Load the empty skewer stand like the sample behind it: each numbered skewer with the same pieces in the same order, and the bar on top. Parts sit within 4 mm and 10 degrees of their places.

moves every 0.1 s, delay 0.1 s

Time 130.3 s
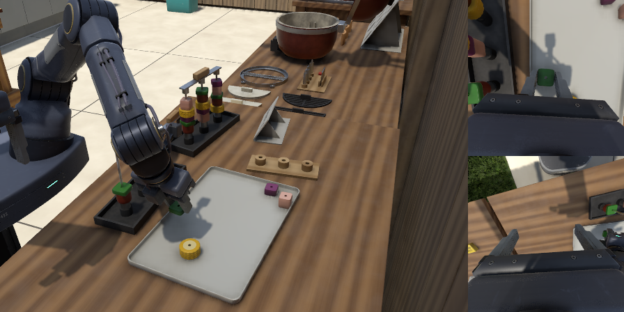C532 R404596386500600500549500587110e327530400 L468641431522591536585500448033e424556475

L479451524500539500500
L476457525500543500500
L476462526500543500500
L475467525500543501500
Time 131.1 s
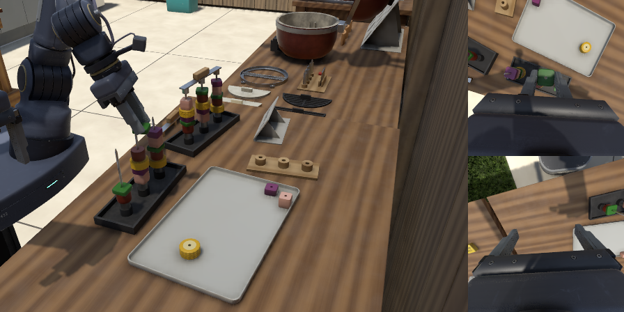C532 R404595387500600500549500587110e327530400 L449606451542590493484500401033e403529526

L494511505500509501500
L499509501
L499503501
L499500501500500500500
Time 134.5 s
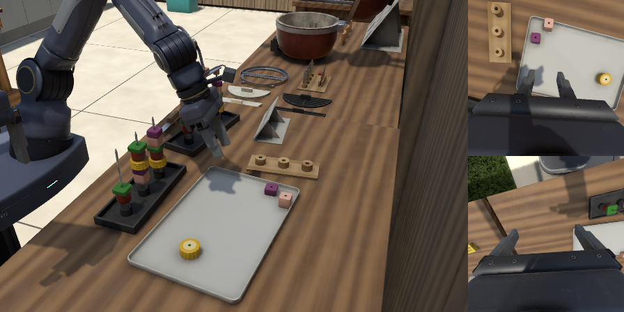C532 R404595387500600500549500587110e327530400 L494626455540591488471500404042e425541517

L551525502500498499500
L542522501
L531519501499499499500
L518511500499499499500
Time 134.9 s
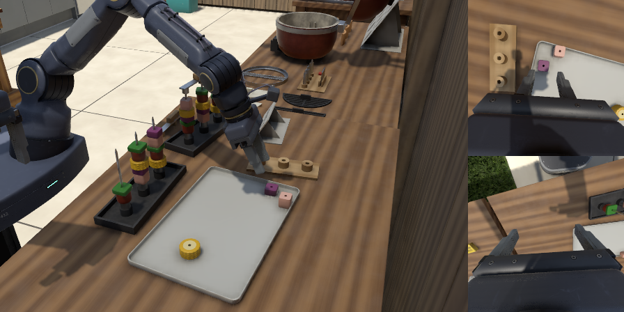C532 R404596387500600500549500587110e327530400 L516637455540591489473500404042e439555511

L506503500
L500500499
hold
L499499500
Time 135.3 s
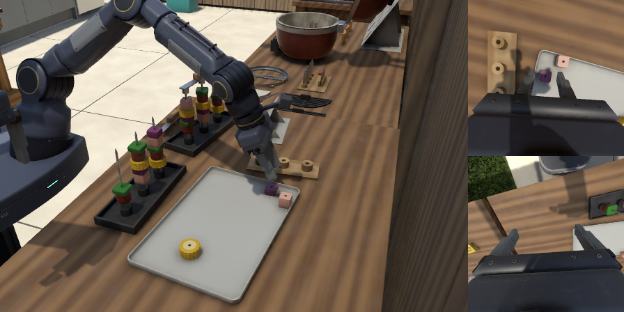C532 R404595387500600500549500587110e327530400 L521640455541591489474500403042e442559510

L499506500500501500500
L499518499500503500500
L499525499500504500500
L499522500
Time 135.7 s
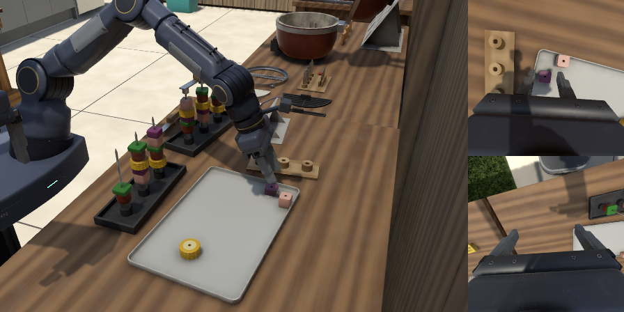C532 R404595387500600500549500587110e327530400 L521644455540591488472500404042e443560509

L499514501
hold
hold
hold
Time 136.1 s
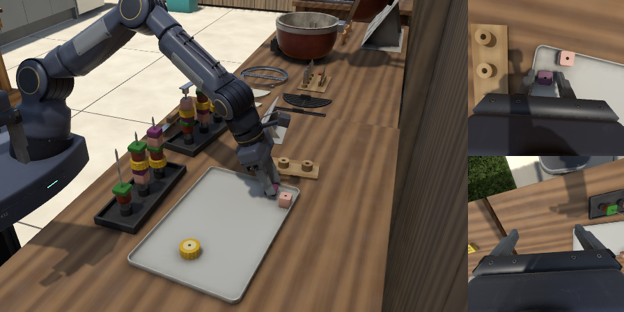C532 R404595387500600500549500587110e327530400 L521651455540591487470500405042e444563509

L499499500500500500485
hold
hold
hold
hold
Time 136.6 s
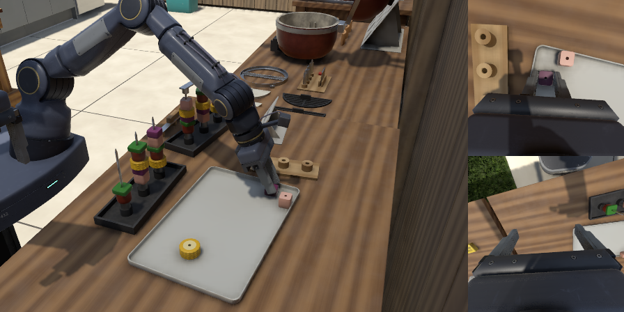C532 R404595387500600500549500587110e327530400 L521651455540591487470500405030e444563509

hold
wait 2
L494486499
L487472498
L472463494
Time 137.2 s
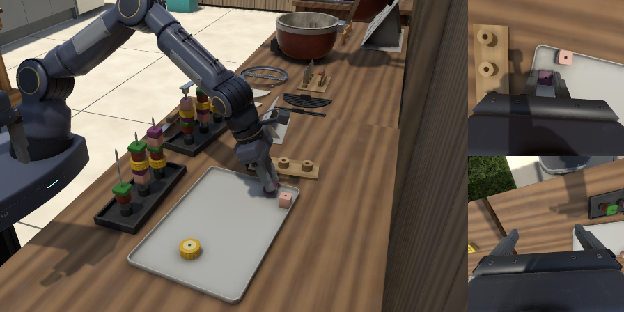C532 R404596387500600500549500587110e327530400 L520647454540591487470500405029e444562509

L459462491500501500500
L450463488
L447467488500501500500
L446469487
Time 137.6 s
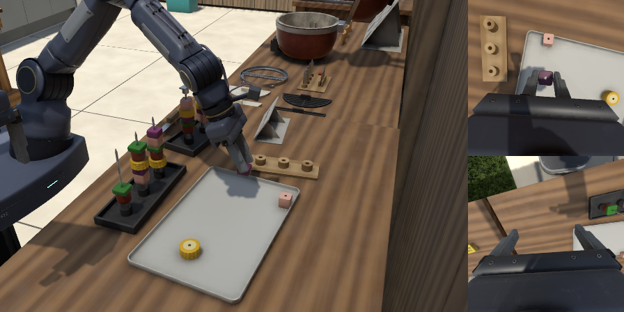C532 R404595387500600500549500587110e327530400 L502631450541590487469500405029e433548512

L446471487500501501500
L445472487501502501500
L445473487
L444473487500501500500
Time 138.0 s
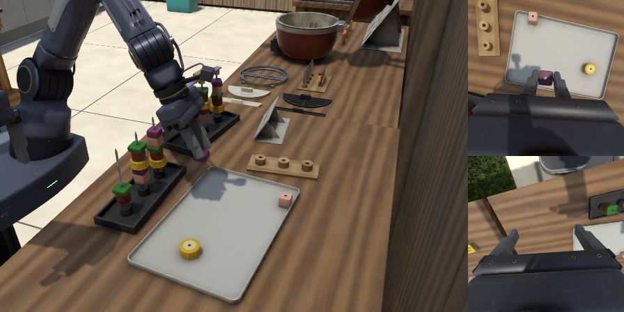C532 R404595387500600500549500587110e327530400 L482621446540591486467500405029e420537515

L444473487500501501500
L444474487500501501500
L444476487500501501500
L448482488500502500500
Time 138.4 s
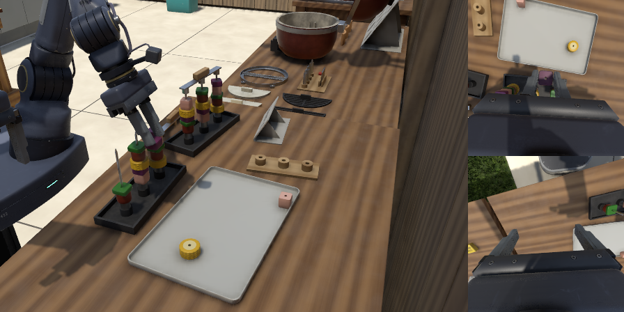C532 R404595387500600500549500587110e327530400 L458609440540591486466500406029e409531519

L457489491
L474500495
L489508498
L497507500
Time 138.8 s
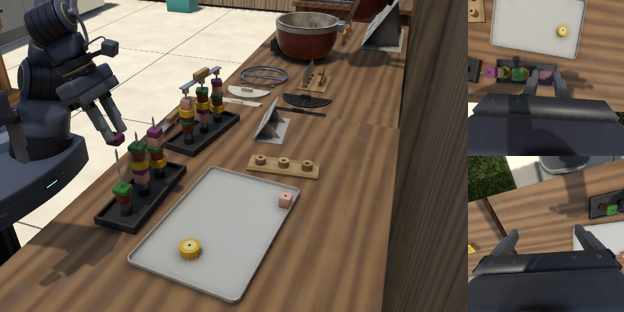C532 R404595387500600500549500587110e327530400 L440605436540591485464500407029e404529519

L499502500
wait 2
L500500501
L500503501
L500509501
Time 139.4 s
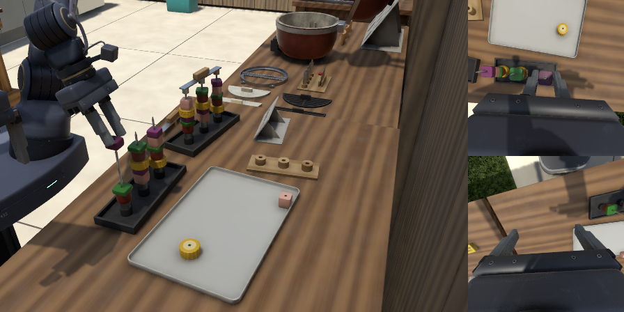C532 R404596387500600500549500587110e327530400 L440607436539591485464500407029e404530518

L500517501
L499528501
L499538501
L499541501
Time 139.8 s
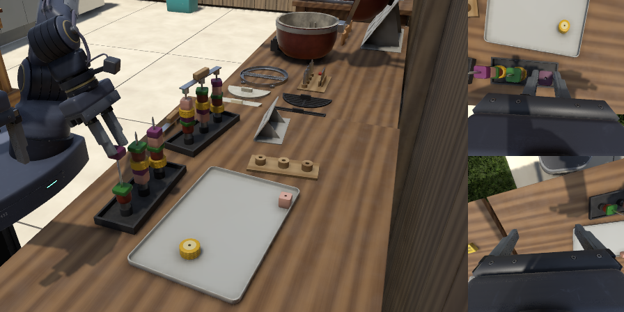C532 R404595387500600500549500587110e327530400 L440614436539591485464500407029e406530516

L499538501
L499527501
L499515501
L500505501
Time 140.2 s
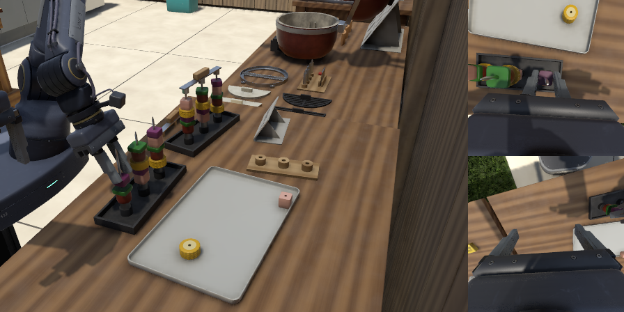C532 R404596386500600500549500587110e327530400 L440630436539591485464500407029e410532509

hold
hold
L499499501
L499499501500500500512
hold
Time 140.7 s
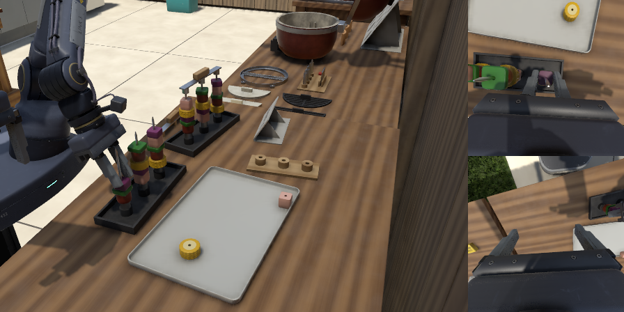C532 R404595387500600500549500587110e327530400 L440632436539591485464500407029e410533508

hold
hold
hold
hold
L500497500
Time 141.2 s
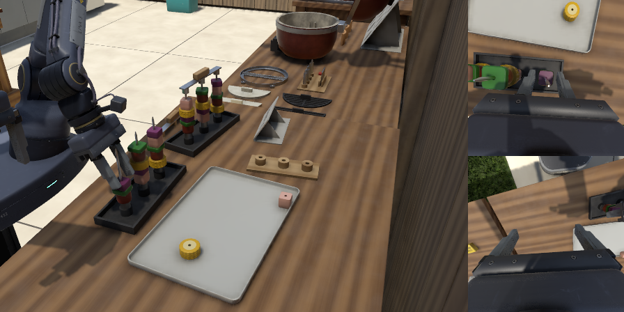C532 R404596387500600500549500587110e327530400 L440632436539591485464500407041e410533508

L501486499
L505474496
L516472488
L527479479500500500513
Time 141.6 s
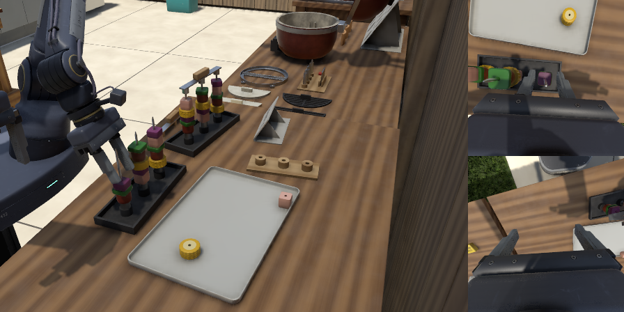C532 R404595387500600500549500587110e327530400 L441626435539591485464500407041e409532510

L537495470
L543511466
L545521465
L542524467
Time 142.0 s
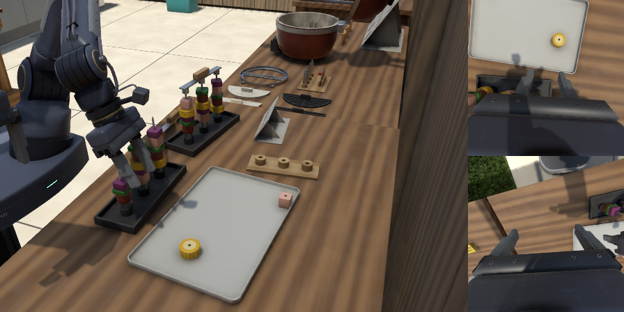C532 R404596386500600500549500587110e327530400 L456623423539591486464500407054e417538501

L539529469
L536532472
L524529482
L512523491
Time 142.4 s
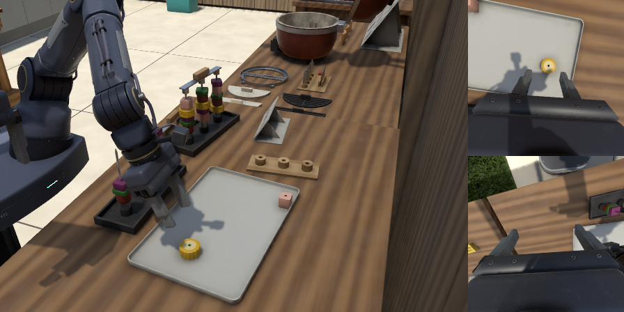C532 R404596386500600500549500587110e327530400 L473636409539591486465500406054e427551486

L504513496
hold
hold
hold
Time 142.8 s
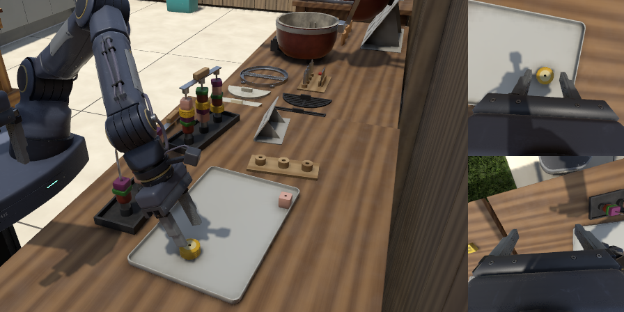C532 R404595387500600500549500587110e327530400 L476642406539591485464500407054e429556482

L500512501
L501525501
L501525501
L500517501500500500482
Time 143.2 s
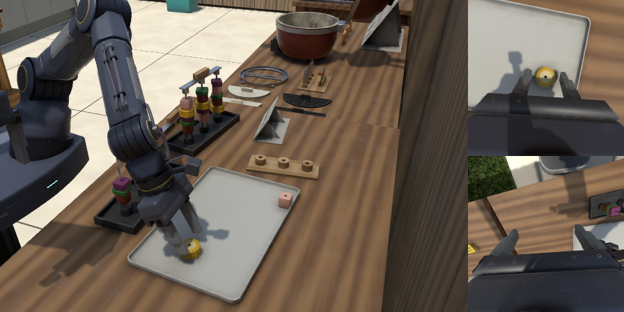C532 R404596386500600500549500587110e327530400 L477649406539591485464500407054e430558481

L499508501
L499504501
hold
hold
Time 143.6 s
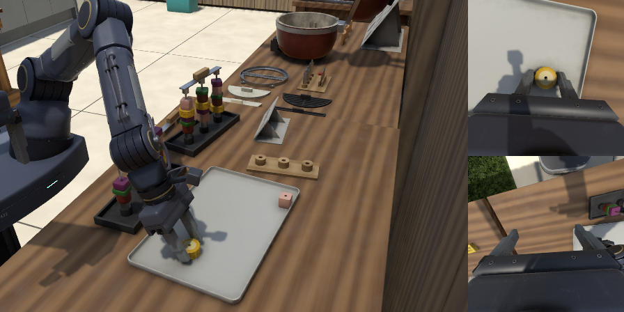C532 R404595387500600500549500587110e327530400 L477653406539591485464500407041e431560479

L500499501
hold
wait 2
L497485503
L492470506
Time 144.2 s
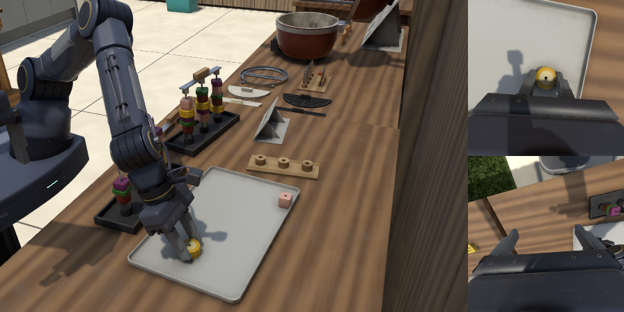C532 R404596386500600500549500587110e327530400 L477653406539591485464500407038e431560479

L483457513
L474453521
L468453525
L465455527
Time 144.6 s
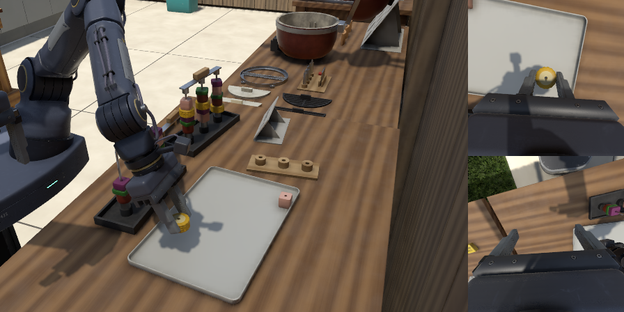C532 R404596387500600500549500587110e327530400 L470637412540591485464500407038e426549488

L463457529
L462458529
L463460530
L462462530
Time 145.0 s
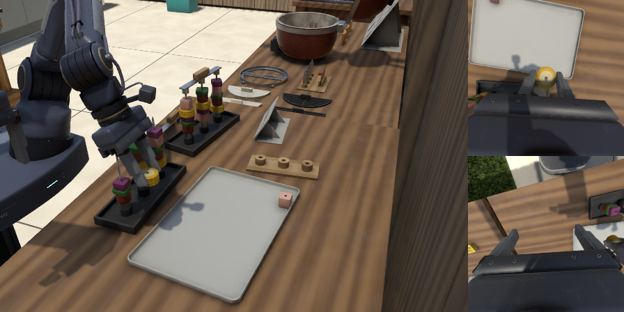C532 R404596387500600500549500587110e327530400 L457620422540591485464500407038e415536503

L465471528
L471483523
L482498514
L492509506
